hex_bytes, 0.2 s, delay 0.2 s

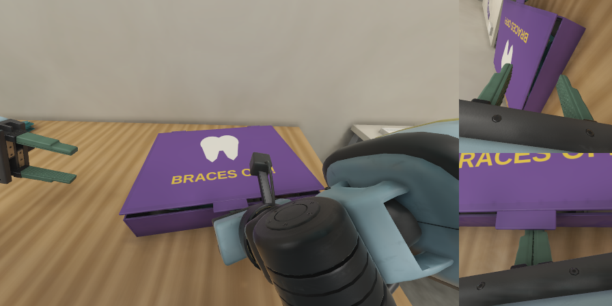R 14 290 166, -23 76 60, 94 1 35, 0. L -325 206 227, 89 45 10, -43 88 -19, 62. Base. Head 3 38. Camera 367, 0 62 79, 100 0 0

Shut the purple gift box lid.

7D9801830800800800F4681980A77577E7F47F25B4800800800800800
